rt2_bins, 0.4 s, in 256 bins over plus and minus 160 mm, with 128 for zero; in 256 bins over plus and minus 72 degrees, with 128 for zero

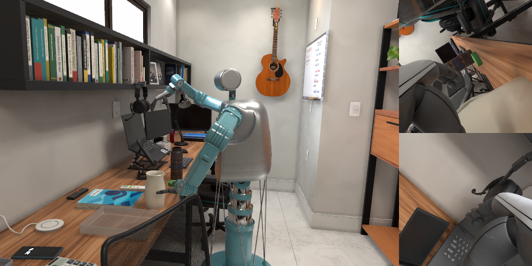R 536 -184 1185, 0 0 -100, 100 0 0, 96, tips 15 -12 123, 21 106 124, 4 106 125. L 357 319 853, 91 -33 -26, 34 94 0, 96, tips 15 22 118, 21 -116 118, 4 -116 120. Camera -15 1672 1344, 16 -98 -15, -99 -16 2

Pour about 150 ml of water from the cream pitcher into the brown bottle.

0 128 128 128 128 128 128 0 128 128 128 128 128 128 128 128 128 163 115 118 128 128 129 0 128 127 128 128 128 128 128 128 128
